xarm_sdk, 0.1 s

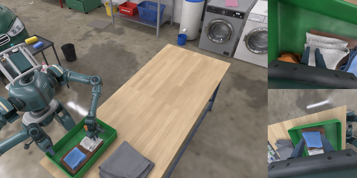R 408 -196 202, 26 0 -96, -96 0 -26, 51. L 488 96 51, 0 -1 -100, 3 -100 1, 18. Base. Camera 1258 -352 1350, -45 56 -69, 80 60 -4
right.set_servo_cartesian([408.0, -196.4, 202.2, -164.7, -0.2, -89.9])
right.set_gripper_position(396)
left.set_servo_cartesian([488.2, 95.8, 51.2, 179.5, 0.1, 1.6])
left.set_gripper_position(138)
base.move(0.0, 0.0, 0.0)

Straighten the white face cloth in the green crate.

right.set_servo_cartesian([408.0, -196.1, 202.2, -164.7, -0.2, -89.9])
left.set_servo_cartesian([488.2, 95.8, 47.2, 179.5, 0.1, 1.1])
base.move(-0.2, 0.0, 0.0)
